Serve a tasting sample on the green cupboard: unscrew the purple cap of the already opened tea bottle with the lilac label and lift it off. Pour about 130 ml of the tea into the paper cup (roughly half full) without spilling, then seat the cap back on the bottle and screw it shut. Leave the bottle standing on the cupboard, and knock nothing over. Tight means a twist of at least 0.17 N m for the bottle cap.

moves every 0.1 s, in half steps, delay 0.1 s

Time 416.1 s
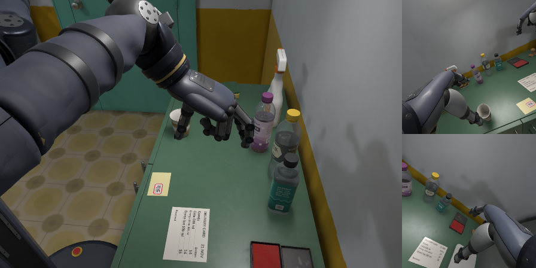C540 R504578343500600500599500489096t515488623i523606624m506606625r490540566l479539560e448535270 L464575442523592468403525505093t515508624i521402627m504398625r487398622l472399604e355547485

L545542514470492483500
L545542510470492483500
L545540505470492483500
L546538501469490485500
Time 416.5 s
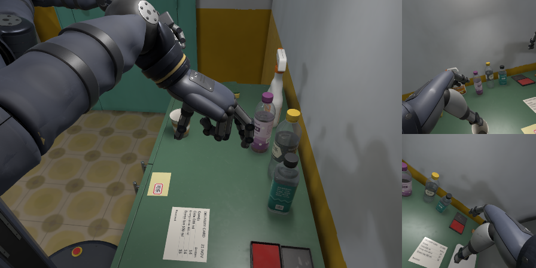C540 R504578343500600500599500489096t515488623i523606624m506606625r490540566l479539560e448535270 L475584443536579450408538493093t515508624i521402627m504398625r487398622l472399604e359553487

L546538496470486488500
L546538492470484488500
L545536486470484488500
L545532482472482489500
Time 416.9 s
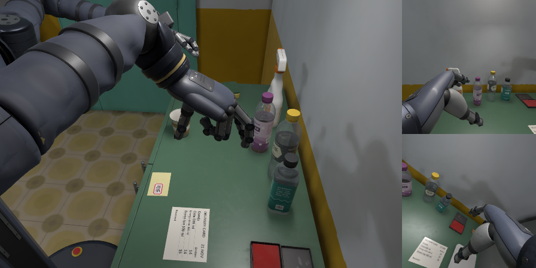C540 R504578343500600500599500489096t515488623i523606624m506606625r490540566l479539560e448535270 L485591441549561438413543475093t515508624i521402627m504398625r487398622l472399604e369556491

L544532479474480490500
L543530476475476491500
L542528471474474492500
L541528468476474493500
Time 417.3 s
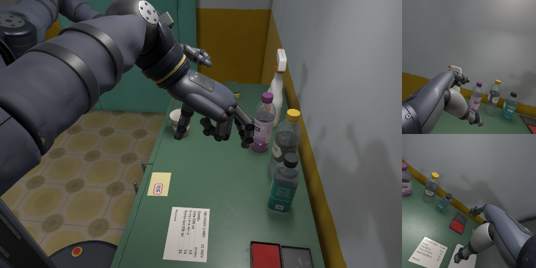C540 R504578343500600500599500489096t515488623i523606624m506606625r490540566l479539560e448535270 L496597437563544436422541453093t515508624i521402627m504398625r487398622l472399604e387557493

L539526467479472493500
L538526466481470494500
L537526463481470494500
L538530466482470495500
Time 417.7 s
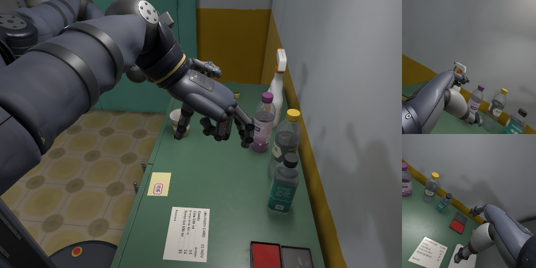C540 R504578343500600500599500489096t515488623i523606624m506606625r490540566l479539560e448535270 L505603429577531445437535431093t515508624i521402627m504398625r487398622l472399604e406566490

L538532469483470493500e597548463
L537532471483470493500e596548453
L538534473483468493500
L538540478483468490500
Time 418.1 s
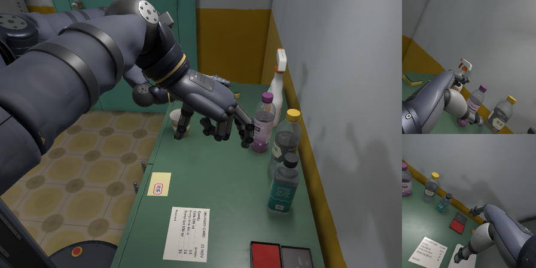C540 R504579343500600500599500489096t515488623i523606624m506606625r490540566l479539560e448535270 L513610423589520460456527415093t515508624i521402627m504398625r487398622l472399604e427577480

L538544482483470490500
L539550488483470490500
L541554493483472490500
L539556497483474490500e528564438
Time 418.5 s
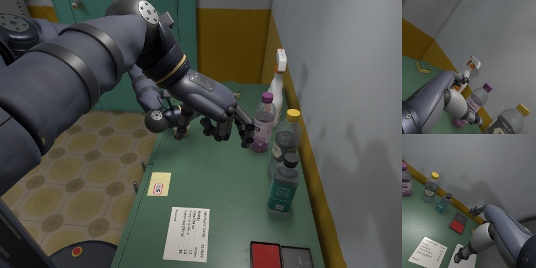C540 R504578343500600500599500489096t515488623i523606624m506606625r490540566l479539560e448535270 L523620420598509480478518404093t515508624i521402627m504398625r487398622l472399604e439590466

L536554502483476490500e511570444
L528546507486482492500e498562455
L521536507489488496500e494548467
L512522507492492498500e494530478
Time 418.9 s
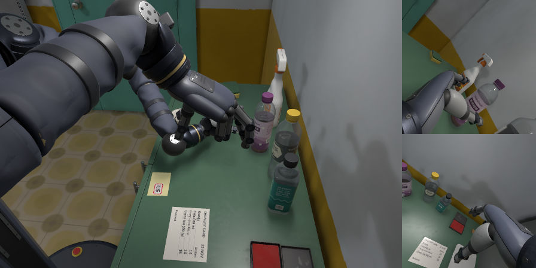C540 R504579343500600500599500489096t515488623i523606624m506606625r490540566l479539560e448535270 L529630421600502494494508401093t515508624i521402627m504398625r487398622l472399604e441601457

L505508503
hold
hold
L503500499t500499500i500495499m500501500r500501500
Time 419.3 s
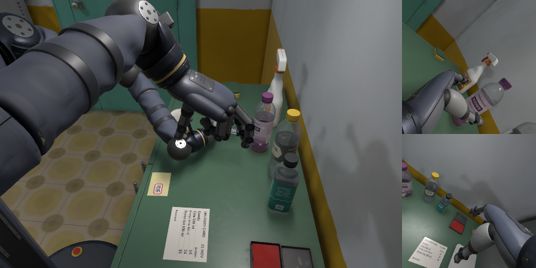C540 R504578343500600500599500489096t515488623i523606624m506606625r490540566l479539560e448535270 L531633422600500497497505400093t515508624i521402627m504398625r487398622l472399604e440605454

L523500499t500497501l500501500
L547502499t500491502i500499500m500503500
L563504499t500498500i500499500m500501500
L568506497t500493501i500503501m500502500r500503500l500502501e520512456
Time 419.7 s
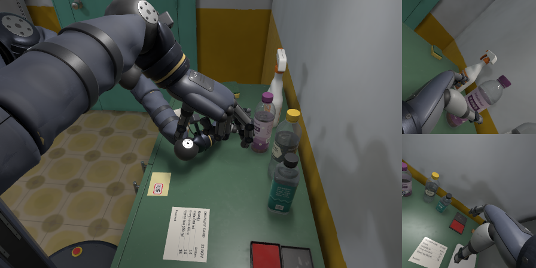C540 R504578343500600500599500489096t515488623i523606624m506606625r490540566l479539560e448535270 L540633422600500497497505400087t515502626i521399626m504401625r488399622l472400604e443606449

L565506498t500503499i500500499m500502500
L560506500t500499499i500506500m500505500r500505500l500505503
L549502498i500506499m500505500r500505500
L536502497t500498499i500503499e509510468
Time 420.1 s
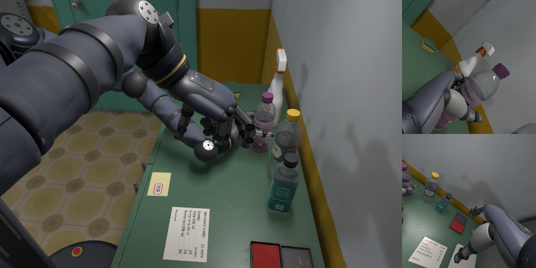C540 R504578343500600500599500489096t515488623i523606624m506606625r490540566l479539560e448535270 L554635422600500497497505400081t515501625i521406626m504405625r488404621l472404607e448607440

L519500499i500501499e501512482
Lt500494500i500501500m500502500
Lt500499500i500501500m500501500
Lt500496500i500504500m500504500r500504500l501504501
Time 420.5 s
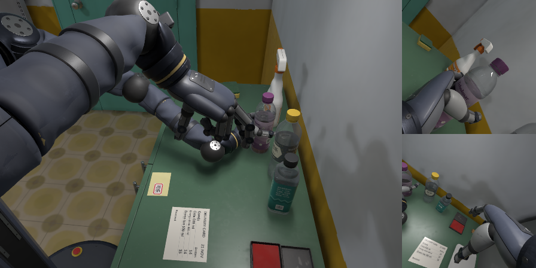C540 R504578343500600500599500489096t515488623i523606624m506606625r490540566l479539560e448535270 L556635422600500497497505400076t515498624i521407625m504407625r488406621l472405607e448609437

Lt500489500i500511500m500512500r500512500l501511502
Lt500488500i500511500m500512500r500512500l500511502
Lt500489500i500511500m500512500r500512500l500514501
Lt499500500i500512500m500511500r500511500l500510500
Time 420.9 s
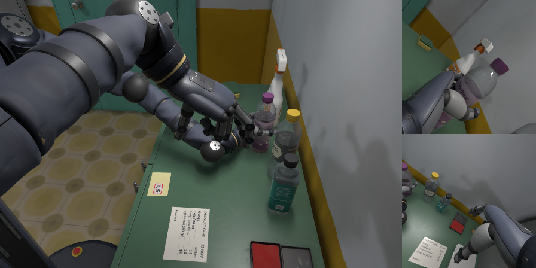C540 R504578343500600500599500489096t515488623i523606624m506606625r490540566l479539560e448535270 L556635422600500497497505400055t515488624i521417626m504419625r488418622l472417609e448609437

Lt500496500i500502500m500500499r500503500l500499500
Lt500485498i500503499m500499499l500499500
Lt502473495i500507499m500501499
Lt501477495i500510498
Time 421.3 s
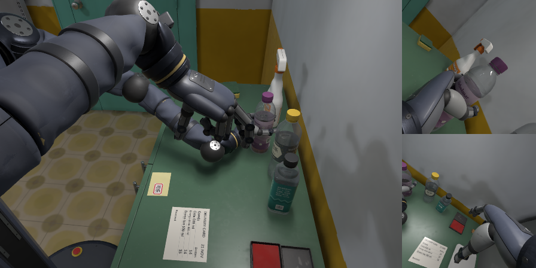C540 R504578343500600500599500489096t515488623i523606624m506606625r490540566l479539560e448535270 L556635422600500497497505400041t516479623i521424625m504423624r488422622l472420609e448608437

Lt500478495i500516497m500509499r500503500l500504500
Lr500507500l500505500
Ll500505500
Li500510499l500506500
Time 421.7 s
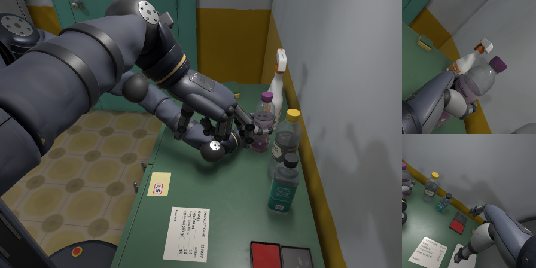C540 R504578343500600500599500489096t515488623i523606624m506606625r490540566l479539560e448535270 L556635422600500497497505400029t516474622i521430624m504432624r488428622l473422609e448609437

Ll500506500
hold
R496498500500502500500t500504501i500493501m500496500 L498498499l500506500
R477488501500512500500t500512501i500485501m500488500 L491486492500504500500
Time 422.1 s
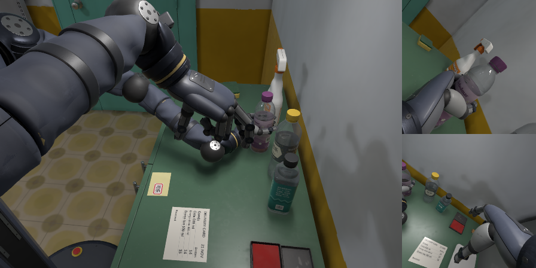C540 R504578343500600500599500488096t515489623i523603625m506605625r490540566l479539560e448535270 L556635422600500497497505400029t516474622i521429624m504432623r488429622l473424609e448609437

R453478501500522500500i501486501m500488500 L481468485500510500500
R435470502500530500500t500513500i501489500m500488500 L468448475501516498500
R423464502500534500500t500512500i500489500m500488500 L458438465501522498500
R420464503500536500500t500513500i500489500m500488500e482442524 L450434455500528500500e478472563
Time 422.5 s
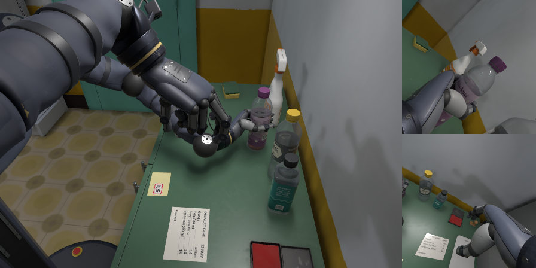C540 R491573343500600500595500468067t515505624i524586626m506589625r490540566l479539560e446529272 L550626416599500486486505401029t516474622i521429624m504432623r488429622l472425609e444606448

R423466502499538502500t500506500i500496500m500489500e470422529 L443438447500532500500e479470562
R426466501499536502500t500504500i500497500m500495500e462416531 L440446440501534498500e478474552
R430468502499532502500t500503500m500497500e457422531 L438454435501534498500t500483496l501506500e478478543
R444474501499526502500i500497500m500498500e459434527 L435462433501536498500e479482537
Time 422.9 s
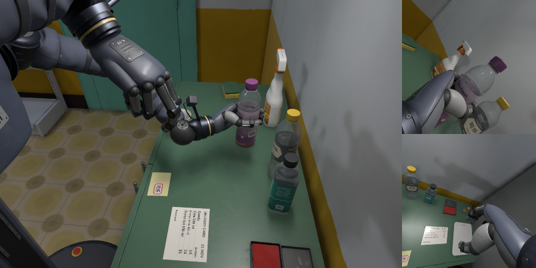C540 R475565344500600500583500444052t515513624i524579626m506580625r490540566l479539560e438512278 L536614403593500462463505407029t516474622i521429624m504432623r488429622l472425609e439601459

R461482501499528502500t501513499i499492499m500492499r500500498l500500498e462444531 L434472430500536500500e480486530
R479490500500556500500t500504500i500498500m500498500r500500499l500500499e465446558 L432482429500536500500e484488523
R493496501500588500500t500499500i500502500m500502500r500500501e467450587 L433486427501536498500
R499498502500604500500r500500501l500500501e483474591 L434492430501536498500
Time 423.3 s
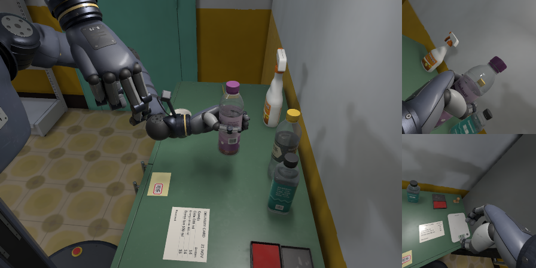C540 R470563343500600500560500420040t516520624i523575625m506575625r490540565l479539559e432503286 L523610388581500442442506419029t516474622i521429624m504432623r488429622l473425609e436598464

R501498503500606500500e522518566 L433494432500534500500
R500500500499606502500 L433496427502534501500
R501502494501606503500e512514548 L435494424503534499500
R500502496500606500500e489496551 L432494425500534500500
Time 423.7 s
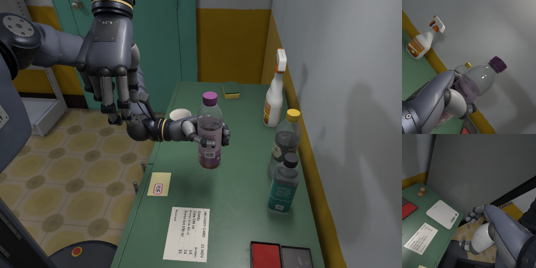C540 R470563344499600500473500404048t515516624i524578625m506579625r490540566l479539560e434503304 L506608370561500421421507439029t516474622i521429624m504432623r488429622l473425609e434598466

R497498501501606498500e490494542 L430490428500534500500
R496498502501606498500 L428488432501532498500
R499500502500604500500e525522473 L431486431503532499500
R500502496502604501500e539536435 L433484427502532501500
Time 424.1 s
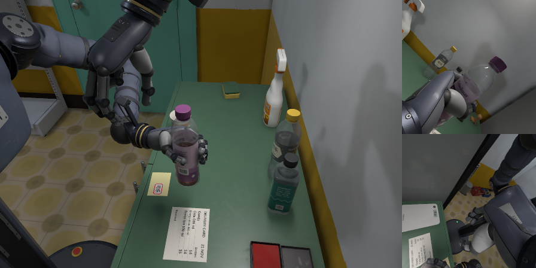C540 R470563344501600500417501444048t515516624i524578625m506579625r490540566l479539560e433503309 L491607356543499410410507457029t516474622i521429624m504432623r488429622l473425609e435599464

R501502494502606501500e532532412 L436480427500530500500
R498500495502608501500e518524404 L436478434502528501500
R496498500502606501500e498510402 L443476447503524499500
R495498502500606500500e485506397 L455480461501518498500t499484497l502505500
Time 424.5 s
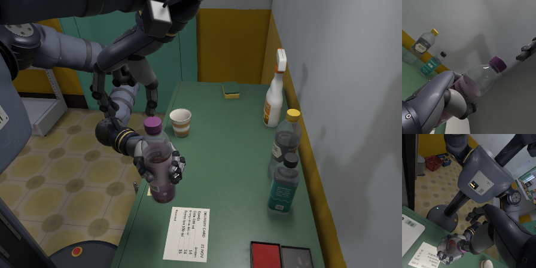C540 R470563343500600500405500531048t515516624i524578625m506579625r490540566l479539560e438510287 L475602340520500402402507480029t516474622i521429624m504432623r488429622l473425609e439601460

R496498502501606498500e471500396 L469484473500512500500
R498498499501606498500 L483492486500506500500
R498498499503600499500
R497498498500500500500 L498498499
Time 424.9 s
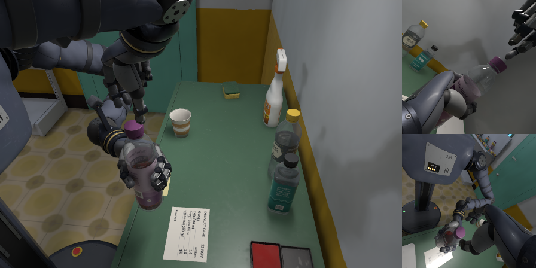C540 R470563345500600499438501578048t515516624i524578625m506579625r490540566l479539560e433508273 L471600337515499401401507485030t515475623i521430624m504432623r488429622l473425609e440601458

hold
hold
R501500498
hold
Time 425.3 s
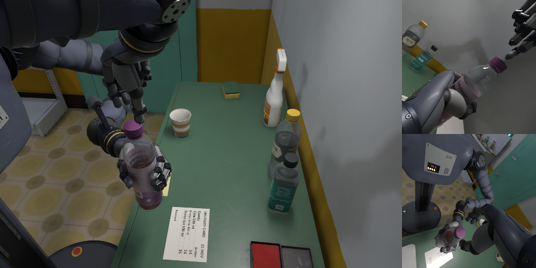C540 R470563344499600498439501579048t515516624i524578625m506579625r490540566l479539560e433508273 L470600336515500401401507485030t515476623i521430624m504432623r488429622l473425609e440601458

hold
R496502502501494498500 L496502502
R494504510501484498500 L492508509502502501500t500482496l501504500
R492508518500474500500 L490514517
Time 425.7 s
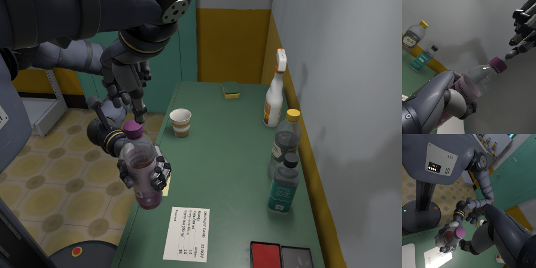C540 R469564345500600499434501575048t515516624i524578625m506579625r490540566l479539560e434509274 L470601337514500401401507486030t515475623i521430624m504432623r488429622l473425609e439601459

R490514526500468500500 L489518528500502500500
R486520533500466500500 L487522534499504502500
R483524534500466500500 L486524536501504503500
R484526532503466499500 L486524533502504501500
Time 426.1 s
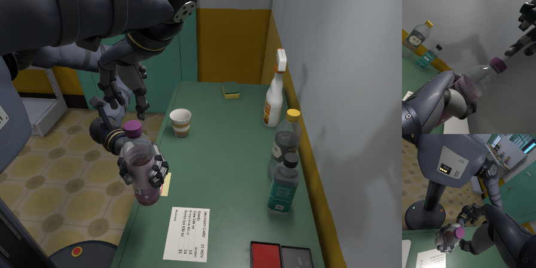C540 R467568352500600499418500557048t515516624i524578625m506579625r490540566l479539560e439513282 L467606344512500401401506488030t515475623i521430624m504432623r488429622l473425609e433600466

R486528529503466499500 L485524531502504501500
R487528527500468500500 L487522527
R489524524500472500500 L489518524502502501500
R493516517500480500500 L493510517
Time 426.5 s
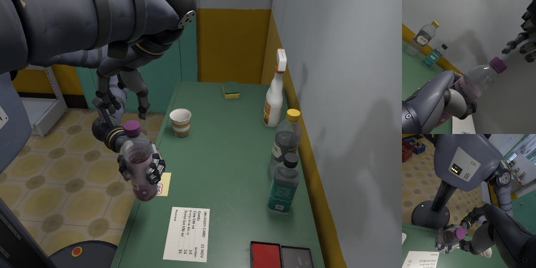C540 R464574358500600500406500535048t515516624i524578625m506579625r490540566l479539560e444517290 L464611350510501401401505490030t515475623i521430624m504432623r488429622l473425609e427598471

hold
hold
L499498497
hold
